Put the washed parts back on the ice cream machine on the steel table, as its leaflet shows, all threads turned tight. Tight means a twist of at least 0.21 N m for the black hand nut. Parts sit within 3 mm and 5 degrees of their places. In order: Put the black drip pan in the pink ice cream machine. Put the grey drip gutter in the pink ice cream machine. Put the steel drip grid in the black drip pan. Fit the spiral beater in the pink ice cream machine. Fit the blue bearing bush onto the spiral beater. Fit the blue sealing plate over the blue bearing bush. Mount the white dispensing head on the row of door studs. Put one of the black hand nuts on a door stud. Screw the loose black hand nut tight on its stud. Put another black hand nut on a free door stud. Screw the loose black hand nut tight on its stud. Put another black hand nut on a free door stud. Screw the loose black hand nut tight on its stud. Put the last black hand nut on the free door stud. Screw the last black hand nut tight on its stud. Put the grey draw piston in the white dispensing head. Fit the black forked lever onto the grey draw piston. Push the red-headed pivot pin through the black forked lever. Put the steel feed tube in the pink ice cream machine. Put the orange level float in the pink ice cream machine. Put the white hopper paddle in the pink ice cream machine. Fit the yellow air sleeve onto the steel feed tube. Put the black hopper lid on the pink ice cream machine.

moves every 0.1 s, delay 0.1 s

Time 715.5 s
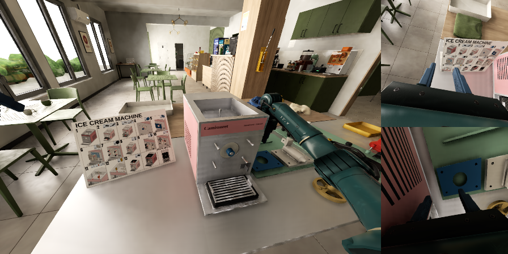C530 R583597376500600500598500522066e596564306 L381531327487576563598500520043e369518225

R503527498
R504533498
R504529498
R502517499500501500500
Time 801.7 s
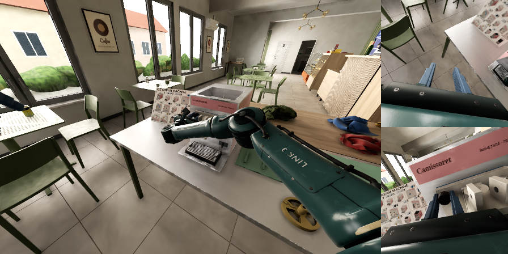C530 R509571403554500584579532448026e536541318 L381531327487576563598500520043e369517225

R499497500530501547500
R500497500518501528500
R500498500507500510500
hold
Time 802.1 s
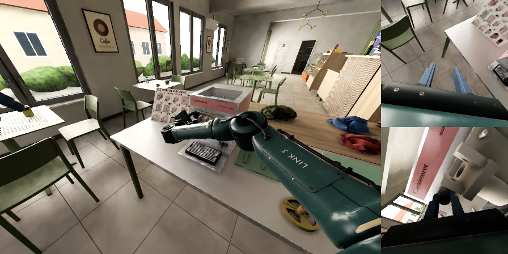C530 R509571403555501584554576464026e538544319 L381531327487576563598500520043e369518225

hold
R500498500487500479510
R500498500473500458508
R500499499468500450500
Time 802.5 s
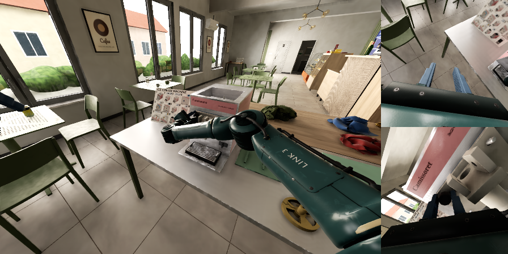C530 R509570404555500584573548452036e536541319 L381531327487576563598500520043e369518225

R500502499468500450500
R500501500468500451500
R500501500468500450500
R500500500468499451500
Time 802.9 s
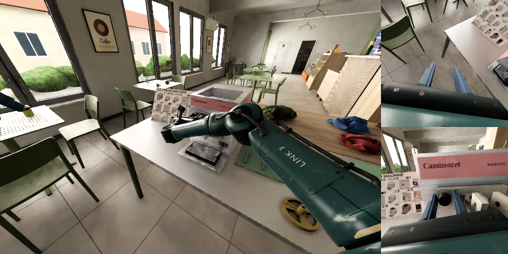C530 R509570403555500584573451452034e533537318 L381531327487576563598500520043e369518225

R500501500468500451500
R500500500469500450500e494496498
R500500500469499451500e502498500
R500500500468500451500
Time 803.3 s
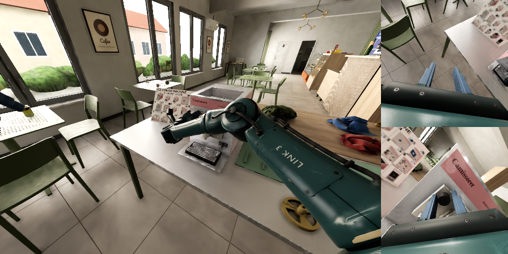C530 R509570403554500584523404485034e531535317 L381531327487576563598500520043e369518225

R500500500468500451500e500499500
R499500500468500450500e502501500
R501500500469500451500e503500500
R500500500468500451500e502502501
